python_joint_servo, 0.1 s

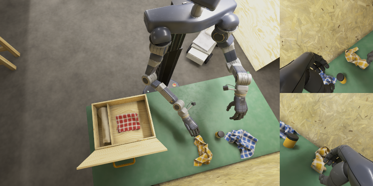R joints 36 17 -66 77 -17 -17 42, 590 -44 913, 49 24 -84, 83 16 53, 33, tips 15 23 124, 21 71 125, 4 71 125, -13 71 121, -28 73 109. L joints 39 45 -55 106 27 -79 26, 558 142 1113, 19 -11 -97, -97 14 -21, 43, tips 15 -18 124, 21 -75 126, 4 -76 125, -13 -76 122, -28 -78 109. Torso joints 705. Base. Camera 654 -481 2060, -38 10 -92, 26 97 0
right.servo_j([0.632, 0.292, -1.160, 1.349, -0.298, -0.305, 0.728])
right.gripper.move(0.033)
right.move_thumb(0.015, 0.023, 0.124)
right.move_index(0.021, 0.071, 0.125)
right.move_middle(0.004, 0.071, 0.125)
right.move_ring(-0.013, 0.071, 0.121)
right.move_little(-0.028, 0.073, 0.109)
left.servo_j([0.678, 0.785, -0.965, 1.848, 0.474, -1.382, 0.456])
left.gripper.move(0.043)
left.move_thumb(0.015, -0.018, 0.124)
left.move_index(0.021, -0.075, 0.126)
left.move_middle(0.004, -0.076, 0.125)
left.move_ring(-0.013, -0.076, 0.122)
left.move_little(-0.028, -0.078, 0.109)
torso.move(0.705)
base.move(0.000, 0.000, 0.000)

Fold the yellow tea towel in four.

right.servo_j([0.384, 0.165, -0.843, 1.317, -0.761, -0.243, 0.980])
right.move_ring(-0.013, 0.072, 0.121)
left.servo_j([0.677, 0.785, -0.965, 1.846, 0.474, -1.381, 0.456])
left.move_middle(0.004, -0.075, 0.125)
